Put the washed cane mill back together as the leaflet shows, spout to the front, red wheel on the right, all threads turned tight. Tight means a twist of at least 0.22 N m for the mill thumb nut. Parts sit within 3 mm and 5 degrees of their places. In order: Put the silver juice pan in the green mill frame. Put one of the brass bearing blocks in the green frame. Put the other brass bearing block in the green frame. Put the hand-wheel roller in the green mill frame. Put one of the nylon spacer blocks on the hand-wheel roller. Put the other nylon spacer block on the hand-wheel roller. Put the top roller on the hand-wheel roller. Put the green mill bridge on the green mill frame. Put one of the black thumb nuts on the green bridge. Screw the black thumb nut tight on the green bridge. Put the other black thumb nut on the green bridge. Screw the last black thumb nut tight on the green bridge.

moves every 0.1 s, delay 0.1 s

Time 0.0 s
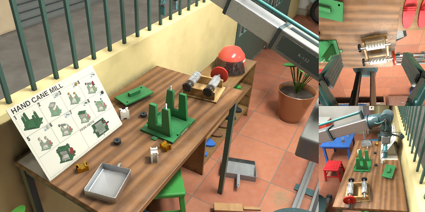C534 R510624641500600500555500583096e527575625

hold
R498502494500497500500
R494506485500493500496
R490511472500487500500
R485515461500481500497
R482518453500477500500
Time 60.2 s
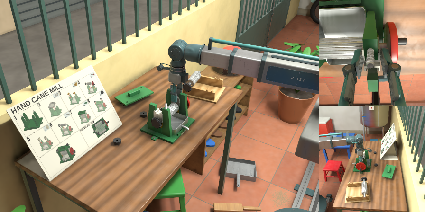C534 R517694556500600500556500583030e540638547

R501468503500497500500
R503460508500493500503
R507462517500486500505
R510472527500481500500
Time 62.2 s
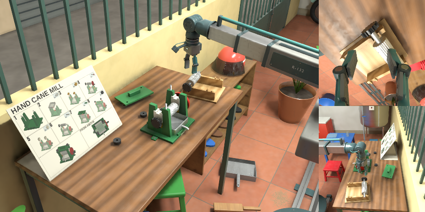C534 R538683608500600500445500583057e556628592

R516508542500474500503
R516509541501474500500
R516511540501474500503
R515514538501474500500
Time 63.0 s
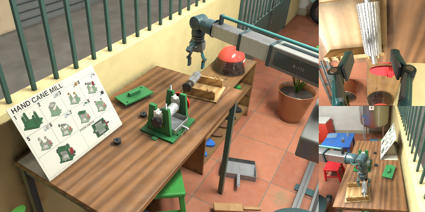C534 R546691630500600499411500546063e563635611

hold
hold
hold
hold
R496508491
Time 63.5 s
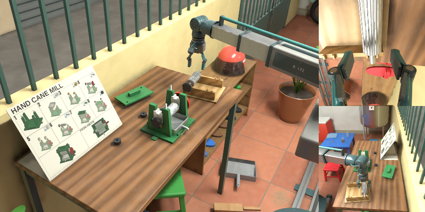C534 R547692631500600500410500543063e563636612

R492516483
R488528475
R487536473
R491537480
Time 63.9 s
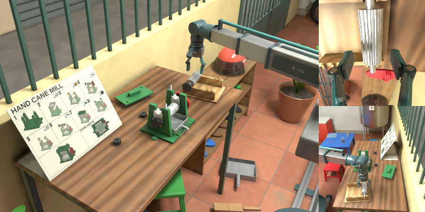C534 R544699625500600500410500543063e561642607

R495533488
R498522495
hold
R500505500
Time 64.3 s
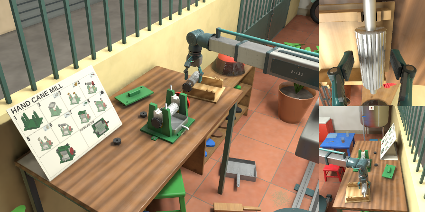C534 R542707622500600500410500543063e560649604

hold
hold
R500500500
R500500500500500500468
hold
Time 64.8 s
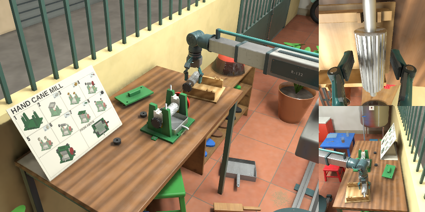C534 R542707622500600500410500543063e560649604

hold
hold
hold
hold
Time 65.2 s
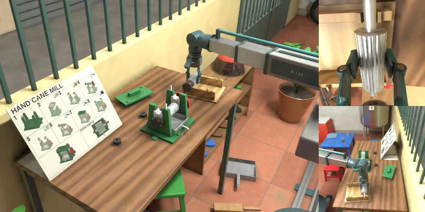C534 R542707622500600500410500543043e560649604

R500498500
R500488500
R500474499
R499455496501501500500
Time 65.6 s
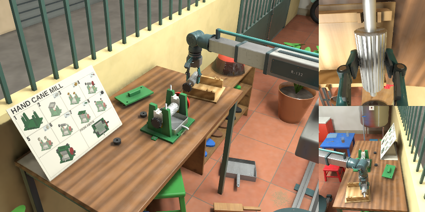C534 R542707622500600500410500543043e560648604

R497441491
R492434481500502500500
R487437470500502500500
R482444457500503500500
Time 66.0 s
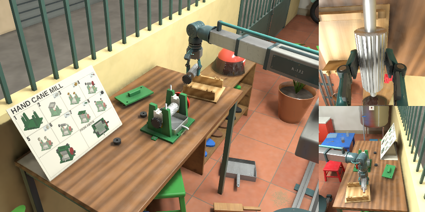C534 R541690619500600500410500544043e558632600

R478454448500503500500
R476463442
R474470439499502500500
R473475436499503500500
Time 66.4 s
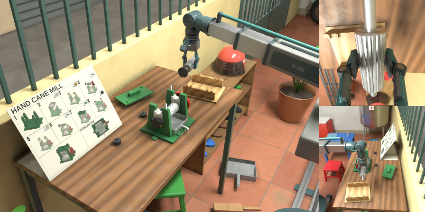C534 R534676603500600501412500547043e552622585

R472478435
R472480434500503500500
R473481434
R473482434500503500500
